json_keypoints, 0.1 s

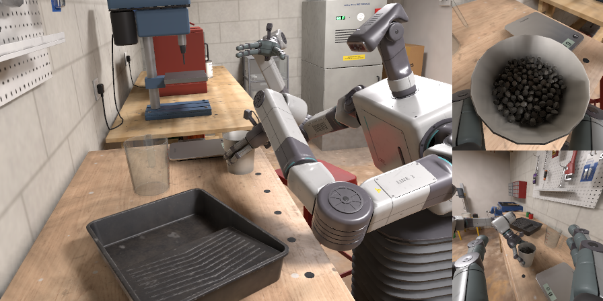R 464 -341 319, 44 90 -7, 90 -43 13, 126, tips 0 -75 146, 12 74 147, -12 74 147. L 578 -136 52, 51 -54 -67, -73 -68 0, 80, tips 0 50 146, 12 -47 147, -12 -47 147. Camera 732 981 477, -10 -93 -34, -99 12 -6
{"right": {"points": [411.6, -448.4, 327.5, 398.5, -309.6, 309.6, 529.4, -371.8, 328.5], "thumb": [0.0, -74.9, 145.6], "index": [11.5, 73.6, 146.7], "middle": [-11.5, 73.6, 146.7]}, "left": {"points": [516.8, -70.5, 132.0, 540.8, -169.8, 51.4, 614.2, -101.4, 51.6], "thumb": [0.0, 50.4, 145.5], "index": [11.5, -47.2, 146.8], "middle": [-11.5, -46.9, 146.8]}}

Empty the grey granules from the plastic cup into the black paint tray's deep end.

{"right": {"points": [411.8, -448.0, 327.5, 398.7, -309.3, 309.5, 529.6, -371.4, 328.6]}, "left": {"points": [517.0, -70.4, 138.8, 546.6, -164.4, 58.3, 608.7, -106.6, 58.4], "thumb": [0.0, 34.9, 144.4], "index": [11.5, -34.3, 145.8], "middle": [-11.5, -34.0, 145.8]}}
